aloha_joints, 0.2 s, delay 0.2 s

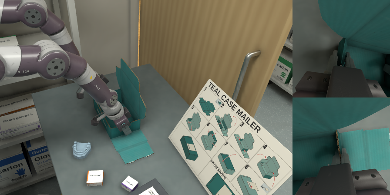R joints -11 50 45 55 -20 11 29, 574 -108 20, 35 0 -94, 1 -100 0, 7. L joints -10 52 29 80 2 -16 10, 588 96 47, 57 -9 -82, 1 -99 11, 24. Torso joints 826. Base. Camera 266 -808 846, 38 67 -64, 89 -46 4
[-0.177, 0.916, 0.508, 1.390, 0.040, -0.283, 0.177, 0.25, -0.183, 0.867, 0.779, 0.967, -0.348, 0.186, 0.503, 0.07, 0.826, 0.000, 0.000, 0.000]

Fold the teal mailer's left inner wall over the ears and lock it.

[-0.200, 0.664, 1.090, 0.917, 0.434, -0.188, -0.231, 0.24, -0.183, 0.873, 0.776, 0.965, -0.346, 0.193, 0.501, 0.00, 0.820, 0.000, 0.000, 0.000]
